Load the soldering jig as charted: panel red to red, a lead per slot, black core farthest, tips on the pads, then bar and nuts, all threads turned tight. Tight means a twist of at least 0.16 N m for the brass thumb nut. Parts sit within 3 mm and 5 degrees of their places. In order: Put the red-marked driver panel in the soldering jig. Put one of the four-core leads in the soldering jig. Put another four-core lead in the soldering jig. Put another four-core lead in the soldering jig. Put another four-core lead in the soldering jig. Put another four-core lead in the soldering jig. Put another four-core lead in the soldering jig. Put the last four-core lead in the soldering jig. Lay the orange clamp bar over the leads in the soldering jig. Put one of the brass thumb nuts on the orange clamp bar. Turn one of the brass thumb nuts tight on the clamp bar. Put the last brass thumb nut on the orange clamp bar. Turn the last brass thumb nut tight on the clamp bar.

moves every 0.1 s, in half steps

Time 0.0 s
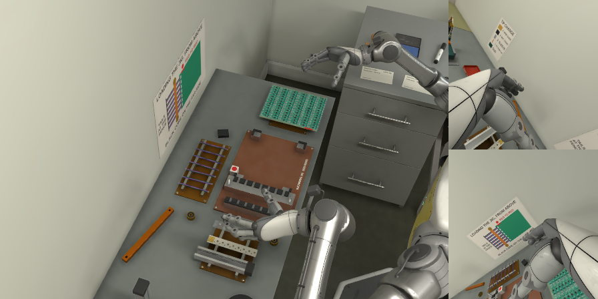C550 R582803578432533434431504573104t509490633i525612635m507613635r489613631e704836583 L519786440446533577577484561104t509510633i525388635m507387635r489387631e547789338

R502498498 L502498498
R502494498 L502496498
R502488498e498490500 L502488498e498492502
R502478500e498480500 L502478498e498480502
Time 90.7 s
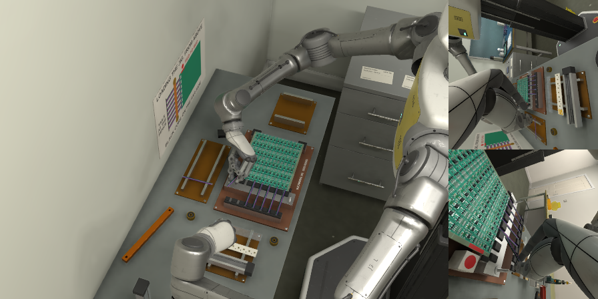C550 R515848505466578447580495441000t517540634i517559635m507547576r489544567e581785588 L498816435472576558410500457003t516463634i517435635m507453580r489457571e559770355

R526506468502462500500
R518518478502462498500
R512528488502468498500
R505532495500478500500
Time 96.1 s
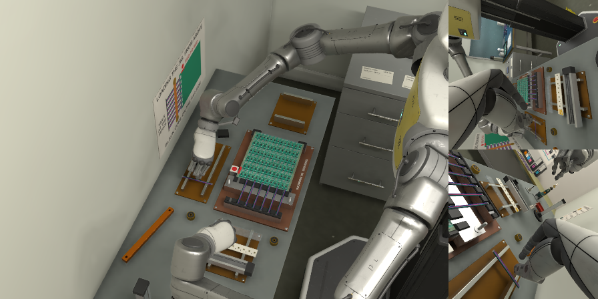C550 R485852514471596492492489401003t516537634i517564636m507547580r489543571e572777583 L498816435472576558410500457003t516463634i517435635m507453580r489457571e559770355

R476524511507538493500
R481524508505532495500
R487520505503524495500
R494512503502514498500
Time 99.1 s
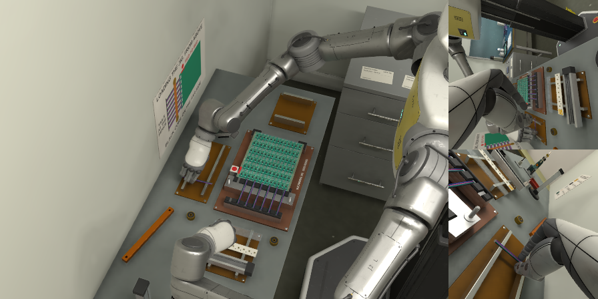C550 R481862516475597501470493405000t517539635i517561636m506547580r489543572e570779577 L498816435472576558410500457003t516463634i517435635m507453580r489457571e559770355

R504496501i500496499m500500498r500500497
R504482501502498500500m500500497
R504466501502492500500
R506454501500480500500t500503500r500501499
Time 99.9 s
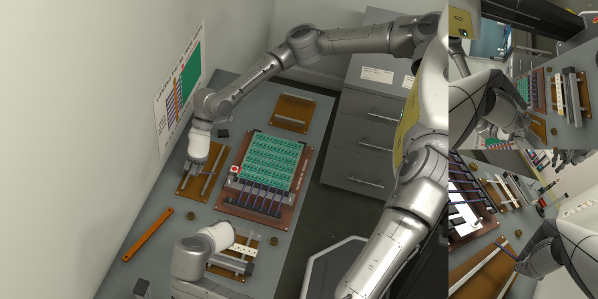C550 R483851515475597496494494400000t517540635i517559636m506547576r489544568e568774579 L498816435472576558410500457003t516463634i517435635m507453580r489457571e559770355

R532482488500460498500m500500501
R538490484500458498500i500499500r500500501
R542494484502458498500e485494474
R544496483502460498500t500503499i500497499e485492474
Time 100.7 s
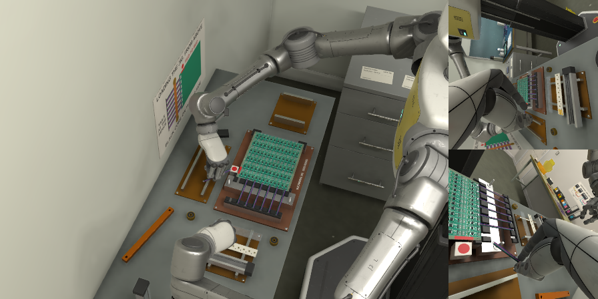C550 R498848508482597484549495413000t517539635i518559635m506547577r489544569e565773573 L498816435472576558410500457003t516463634i517435635m507453580r489457571e559770355

R544498483502460498500t500502499
R543498481502458498500
R542498484500460498500m500500501
R540500484500460498500r500499501e485494464
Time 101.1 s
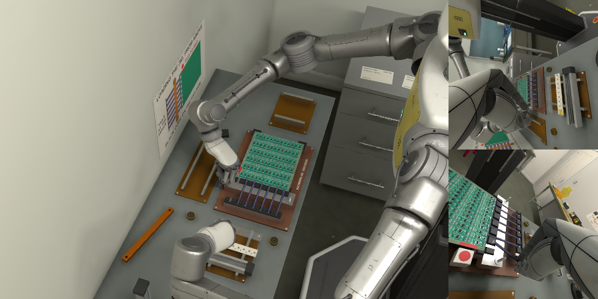C550 R506848504489597480573495431000t517540634i517560636m506547577r489544569e563773568 L498816435472576558410500457003t516463634i517435635m507453580r489457571e559770355

R538504484502460498500t500501500
R530510488502460498500
R521520492502462498500
R509528496502470500500m500500501
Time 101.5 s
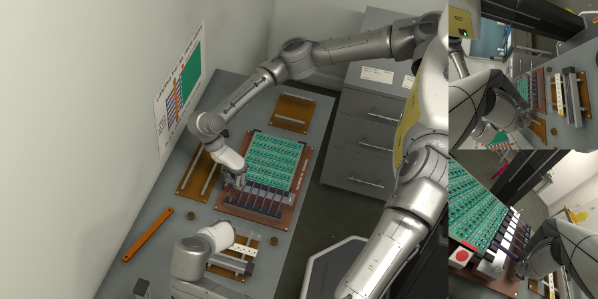C550 R513851501497598478590494458000t517539635i517560636m506547578r489543570e561773560 L498816435472576558410500457003t516463634i517435635m507453580r489457571e559770355

R506530499500480500500
R504520501
hold
hold
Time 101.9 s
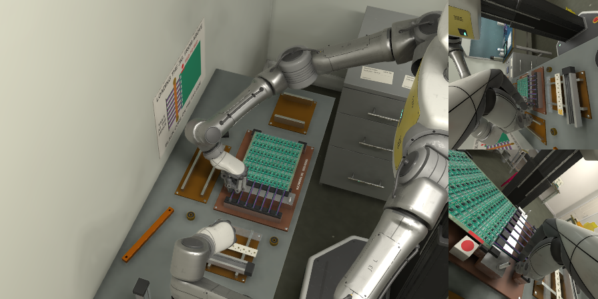C550 R514855500499597478594493466000t517539635i517560636m506547579r489543570e560774554 L497816435472576558410500457003t516463634i517435635m507453580r489457571e559770355

hold
R502500500508502498500
R504502499513504495500
R504506499511504496500
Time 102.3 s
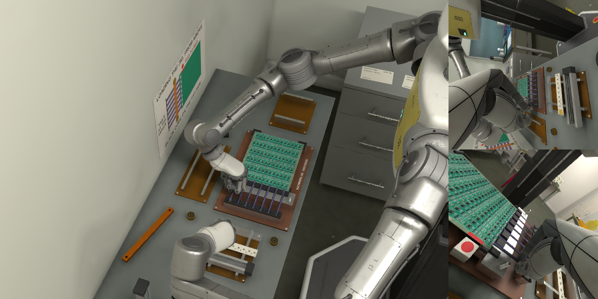C550 R514856501500598483593494465000t517539635i517560636m506547579r489543570e559774551 L498816435472576558410500457003t516463634i517435635m507453580r489457571e559770355

R504506501
R505506503
R504506501
hold
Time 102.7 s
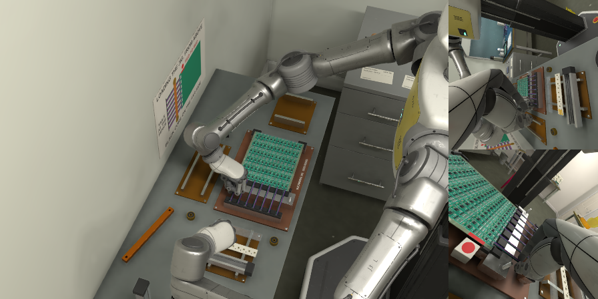C550 R514858501501599485593493464000t517539635i517560636m506547579r489543570e559775549 L498816435472576558410500457003t516463634i517435635m507453580r489457571e559770355

hold
hold
hold
Ri500499500
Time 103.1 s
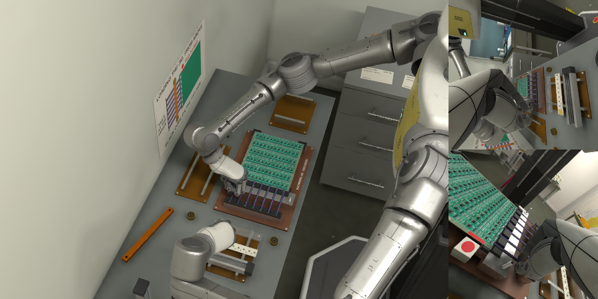C550 R514858500501599485593494464000t517539635i517560636m506547579r489543570e559775549 L498816435472576558410500457003t516463634i517435635m507453580r489457571e559770355

R502496502t500501500
Rt500499500i500501500
R502496502
Rt500499500i500501500
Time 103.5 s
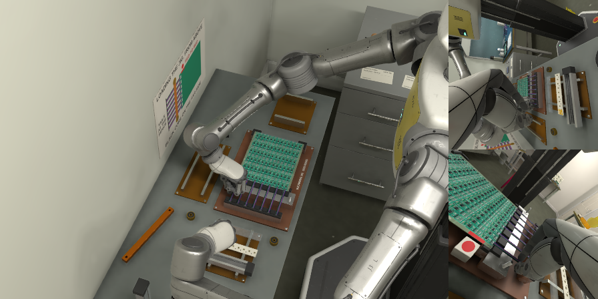C550 R514858500501599485593494464000t517539635i517561636m506547579r489543570e559774548 L498816435472576558410500457003t516463634i517435635m507453580r489457571e559770355

Rt500498500i500502500
Rt499497500i499503500
Rt500498500i500504500
Ri500503500m500500501r500500501
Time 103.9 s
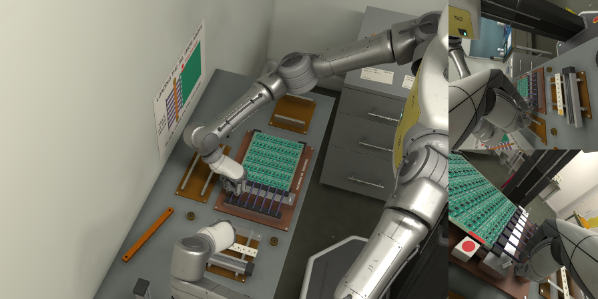C550 R514858500501599485593494464003t516536635i517563636m507547579r489543570e559774548 L498816435472576558410500457003t516463634i517435635m507453580r489457571e559770355

hold
Rt500501500r500500501
hold
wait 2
R503480504 L497502507504490501500t499504500i499496500
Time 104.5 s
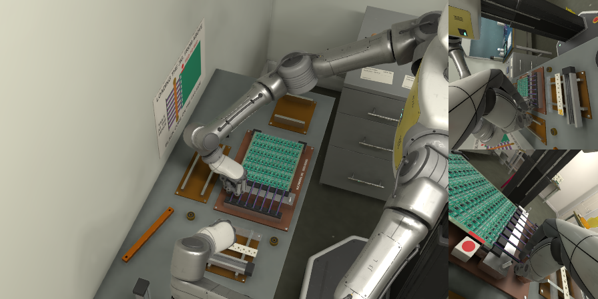C550 R514858500501599485593494464003t516537635i517565636m507547580r489543571e559774548 L498816435472576558410500457003t516463634i517435635m507453580r489457571e559770355

R505458505500502502500 L490508512511482504500t499507500i500493500
R509434515497506505500e500470571 L485514515517474505500t498510500i499491500
R516422531493512507500e509464606 L481516518520468506500t499507500
R526428562490518510500e530474635 L480516520520466506500
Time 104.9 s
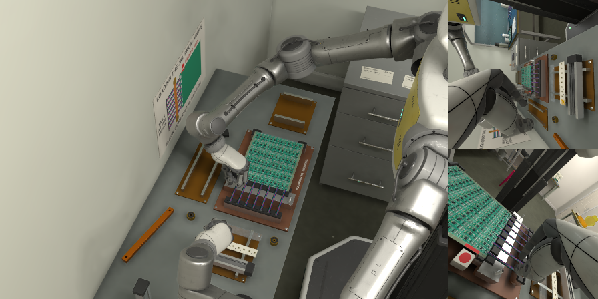C550 R514848502498599484592496461003t516537635i517565636m507547580r489543571e560769564 L494819437462571560417503444015t515471634i516428635m507453580r489457571e564776354

R538444588488520511500e551482645 L480516522520466506500i500498500
R545460603488520511500e564486638 L480516522520464506500
R545472607487518509500e573490624 L480518520520464506500
R543476608489518508500e581490613 L478518521519464504500
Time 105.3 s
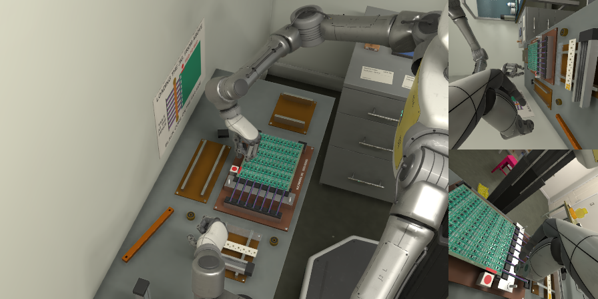C550 R522837522486596477585500448003t516537635i517565636m507547580r489543571e573765594 L488822442443560557435510424018t515473634i516425635m507453580r489457571e572786355

R543476608489518508500e587488603 L476518521517464505500
R543476606490518510500e589484593 L476516523517462503500
R545478607490518510500e594480586 L478516525516462501500
R545476607490518510500 L478516525514462499500
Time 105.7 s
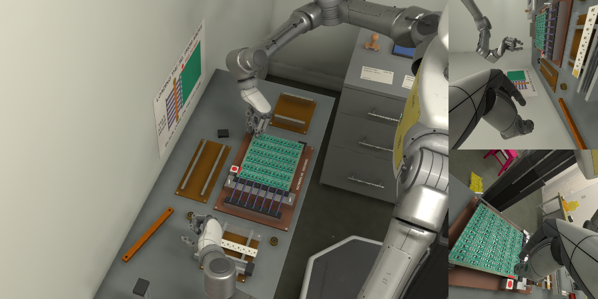C550 R530833542476594474578502438003t516537635i517565636m507547580r489543571e593762615 L482826445431554548454518413018t515473634i516425635m507453580r489457571e578796360

R545476605492518510500 L476516525512460498500
R545476605492518510500 L474516525511460496500
R543478604489518508500e595468549 L474514525511462496500
R543478604489518508500e592464541 L472514526509462494500
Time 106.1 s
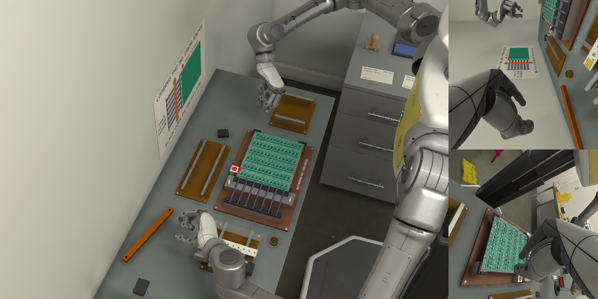C550 R539827566465589471568503427003t516537635i517565636m507547580r489543571e615756628 L475830450420552530483528405018t515473634i516425635m507453580r489457571e581803365

R543476604490518510500e588464534 L473516528507460493500
R545476603492518510500e589466527 L471514528504460491500
R543476604492518510500e581464521 L471510530504462491500
R543478604492518510500e574466514 L470512526504462489500e387404496
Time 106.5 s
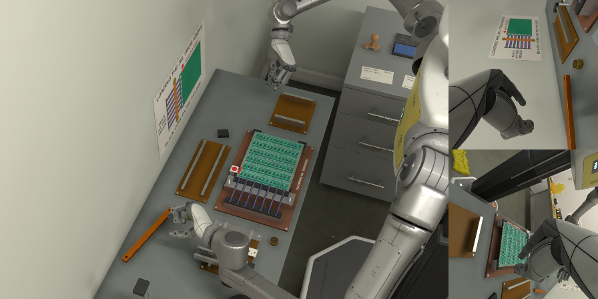C550 R548822588454584471557503418003t516537635i517565636m507547580r489543571e634747634 L469833456418557509512532406018t515473634i516425635m507453580r489457571e569796365

R542478602492516510500e567468509 L469516520504462487500e398422518
R541478598492516510500e560468507 L467518519499462486500
R540480588492516510500 L468520523497464484500
R529484568493512507500 L467526527495464483500
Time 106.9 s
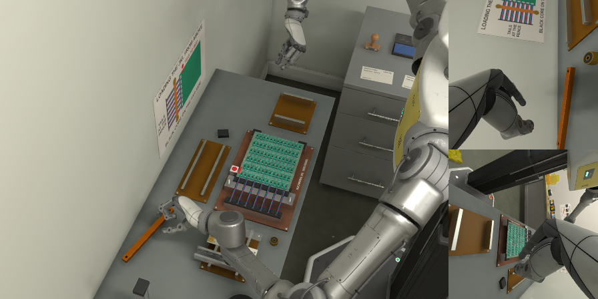C550 R556817609445578472547501411003t516537635i517565636m507547580r489543571e647740636 L462838459424564488539530413018t515473634i516425635m507453580r489457571e552785372

R521488543497508505500 L463532530495464483500
R510494520498504502500 L463540528492464481500
L465544527490466480500
L468546525490466480500
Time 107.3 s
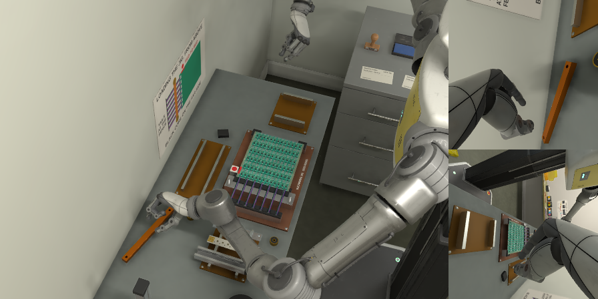C550 R558816615442576472543500410003t516537635i517565636m507547580r489543571e650739635 L454847464439573467563519425018t515473634i516425635m507453580r489457571e543788388

L472548524490468482500
L479542518493472483500e477514590
L485532515493478487500e482508575
L491518508497488493500e491504547
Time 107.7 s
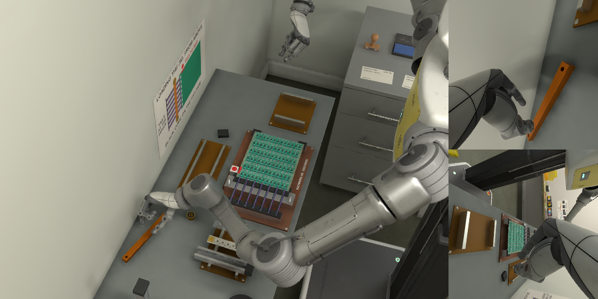C550 R558816615442577472543500410003t516537635i517565636m507547580r489543571e651739636 L450856467457576452579506439018t515473634i516425635m507453580r489457571e538791405

L498506502500496498500e496502521
hold
hold
L502498500
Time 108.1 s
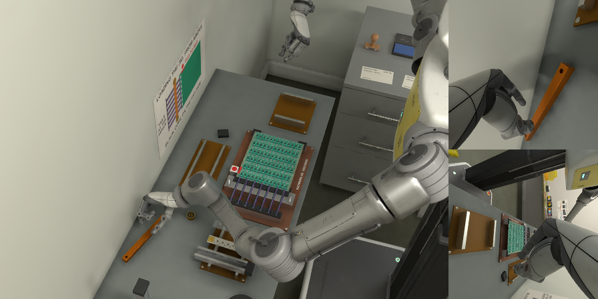C550 R558816615442577472543500410003t516537635i517565636m507547580r489543571e651739636 L450857468458577451580505440018t515473634i516425635m507453580r489457571e538791407

hold
R500498498
R499498494
hold
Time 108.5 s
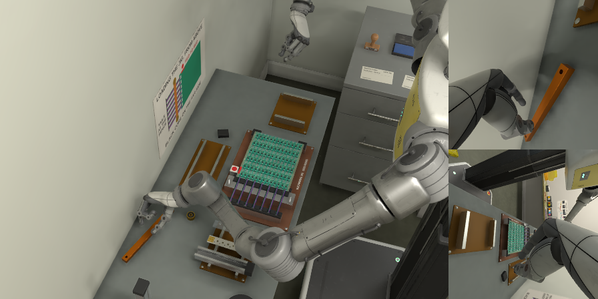C550 R558816615442577472543500410003t516537635i517565636m507547580r489543571e650739636 L450857468458576451580505440018t515473634i516425635m507453580r489457571e538791407

hold
hold
L502510498
L502522498
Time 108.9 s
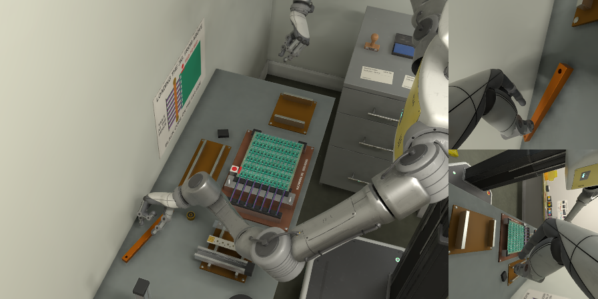C550 R558816615442576472543500410003t516537635i517565636m507547580r489543571e650739636 L450858468458576451580505440018t515473634i516425635m507453580r489457571e538792408

L502528498
L502526498
L502524498
L504520497
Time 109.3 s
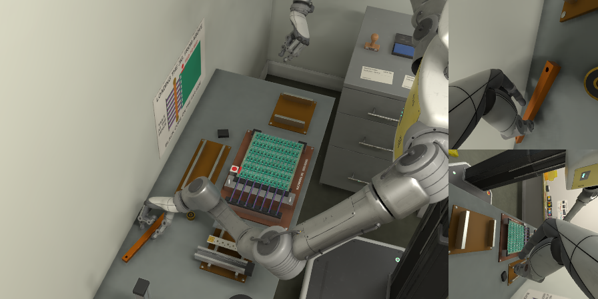C550 R558816615442577472543500410003t516537635i517565636m507547580r489543571e650739636 L450864468458577451580505440018t515473634i516425635m507453580r489457571e540794410

L504510497
L502502498
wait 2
L502498498
hold
L501498496
L501498494
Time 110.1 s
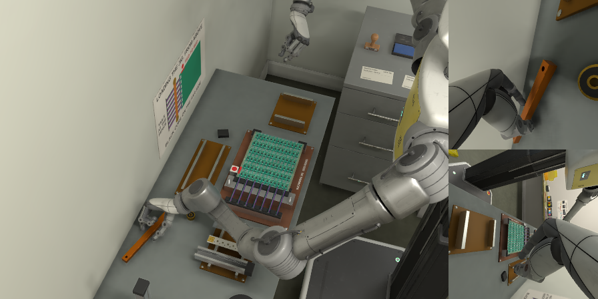C550 R558816615442577472543500410003t516537635i517565636m507547580r489543571e650739636 L450865468458577451580505440018t515473634i516425635m507453580r489457571e540795411

hold
hold
hold
Lt501496500i500503500
Lt501495500i500505500
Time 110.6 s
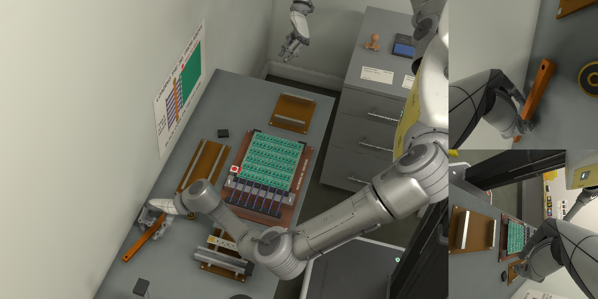C550 R558816615442577472543500410003t516537635i517565636m507547580r489543571e650739636 L450865467458577451580505440016t515471634i516427635m507453580r489457571e540795410

Lt501495500
Lt501496500i500505500
Lt501496500i500505500
Lt500496500i500505500
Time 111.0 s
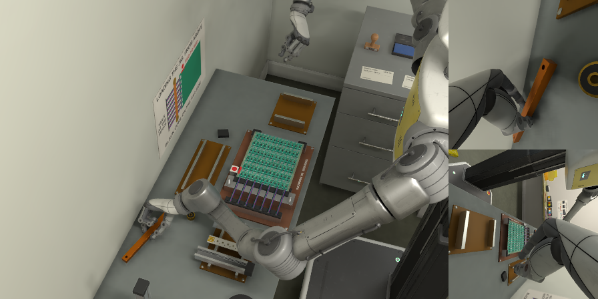C550 R558816615442577472543500410003t516537635i517565636m507547580r489543571e650739636 L450865467458577451580505440007t516466634i517433636m507453580r489457571e540795410

Lt501496500i501505500
Lt500500499i500502500
Lt500492498i501509497m500500499r500500499
Lt501484495i502516494m500500496r500500497
Lt502479493i504520492
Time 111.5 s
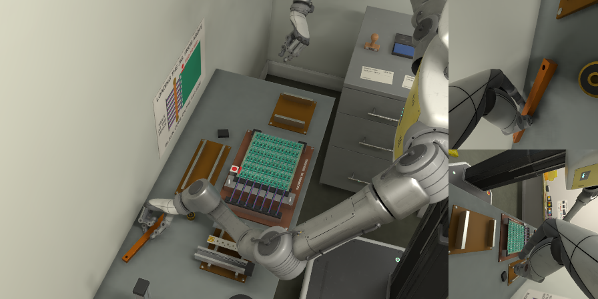C550 R558816615442577472543500410003t516537635i517565636m507547580r489543571e650739636 L450865467458577451580505440004t516464634i517436635m507453577r489457569e540795410

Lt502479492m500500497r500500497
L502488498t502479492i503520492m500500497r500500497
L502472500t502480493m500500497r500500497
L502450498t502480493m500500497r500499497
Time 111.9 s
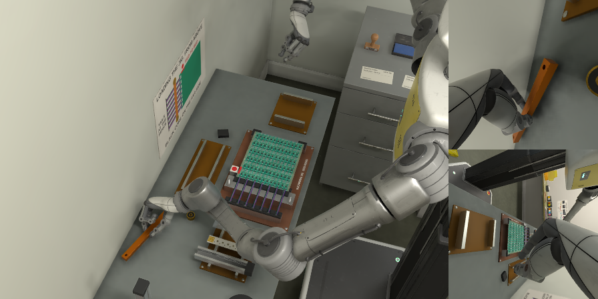C550 R558816615442577472543500410003t516537635i517565636m507547580r489543571e650739636 L450863467458577451580505440004t516464634i517436635m507453574r489457566e540794409

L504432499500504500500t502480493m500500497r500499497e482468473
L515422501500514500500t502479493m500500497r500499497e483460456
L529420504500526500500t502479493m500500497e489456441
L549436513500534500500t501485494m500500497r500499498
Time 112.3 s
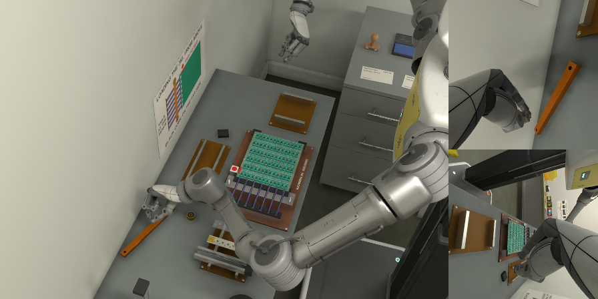C550 R558816615442576472543500410003t516537635i517565636m507547580r489543571e650739636 L453846469452576457571506430000t518455632i518444632m507453570r489455562e537787400

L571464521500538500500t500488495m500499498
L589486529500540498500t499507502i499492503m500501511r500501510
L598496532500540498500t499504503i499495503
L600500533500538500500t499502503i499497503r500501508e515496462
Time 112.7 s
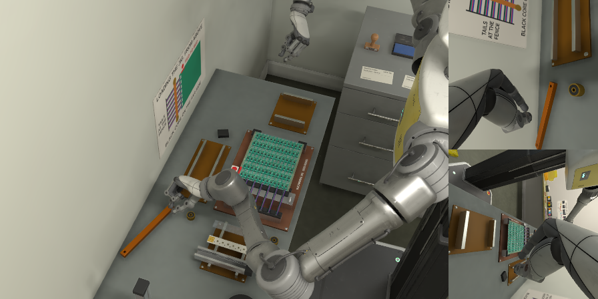C550 R558816615442576472543500410003t516537635i517565636m507547580r489543571e650739636 L469843475443576470552505415000t517459633i518440635m507454578r489457569e540784388

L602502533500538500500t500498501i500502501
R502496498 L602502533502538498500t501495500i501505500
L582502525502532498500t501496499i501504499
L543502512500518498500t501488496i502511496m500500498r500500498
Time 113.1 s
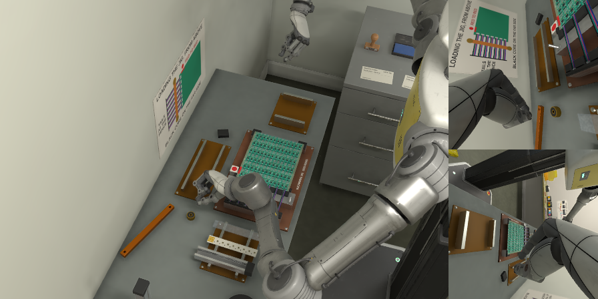C550 R558816615442576472543500410003t516537635i517565636m507547580r489543571e650739636 L489843482437576486527506404000t517456634i518443636m507453580r489457571e543784382

L513502502t502481493i503519492m500500496r500500497
Lt502484494i503516494r500500497
L500498498500500500500t501492497i500508497m500500497r500500497
L491498494500496500500t501497498i498504498m500500499r500500499
